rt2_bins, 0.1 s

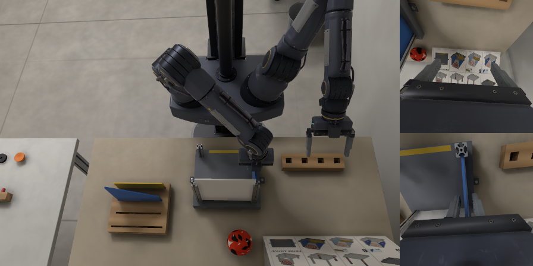R 399 103 979, -1 1 -100, 0 100 1, 25. L 379 335 1067, 58 0 -82, -1 100 0, 110. Base. Camera 821 32 2072, -45 -10 -89, -4 99 -9

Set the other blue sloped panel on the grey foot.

0 128 128 134 128 128 128 198 128 128 128 128 128 128 0 128 128 128
